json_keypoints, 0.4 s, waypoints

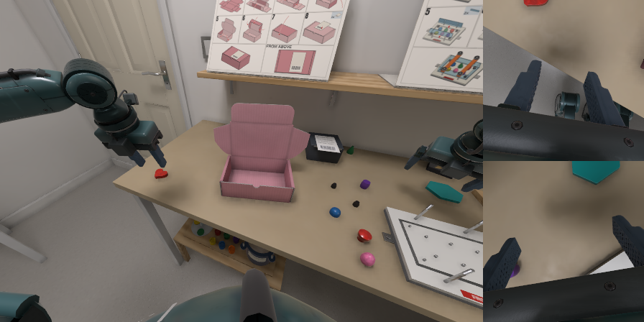R 469 -497 113, 37 -33 -87, -68 -73 -1, 105. L 433 268 146, 25 0 -97, 0 -100 0, 50. Base. Camera 115 6 411, 78 6 -62, 7 -100 0
{"right": {"points": [425.3, -456.8, 217.1, 511.7, -451.2, 113.3, 426.9, -542.5, 112.5]}, "left": {"points": [402.5, 269.0, 262.2, 432.5, 233.6, 146.1, 432.7, 303.2, 145.8]}, "base": [0.0, 0.0, 0.000]}

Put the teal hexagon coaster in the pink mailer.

{"right": {"points": [424.7, -526.2, 196.2, 506.4, -531.9, 88.6, 407.5, -607.8, 89.8]}, "left": {"points": [402.8, 268.8, 261.8, 432.8, 233.6, 145.7, 432.9, 303.1, 145.5]}}
